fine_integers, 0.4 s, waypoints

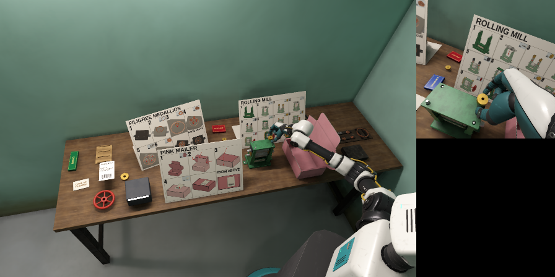R 497 -563 179, 27 25 -93, 71 -70 2, 17, tips 16 24 125, 15 69 125, 7 44 71, -10 39 64, -22 40 57. Base. Camera 298 438 1319, 33 -54 -77, -84 -55 3
49730,-56337,17946,-27343,-11493,-5344,1713,1557,2432,12485,1535,6906,12531,652,4384,7111,-1012,3941,6389,-2187,3963,5707,0,0,0

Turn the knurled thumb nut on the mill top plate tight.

49981,-56148,17818,-28705,-11983,-1336,1705,1570,2412,12492,1522,6883,12525,652,4384,7346,-1013,4038,6553,-2080,3950,5950,3,1,-1
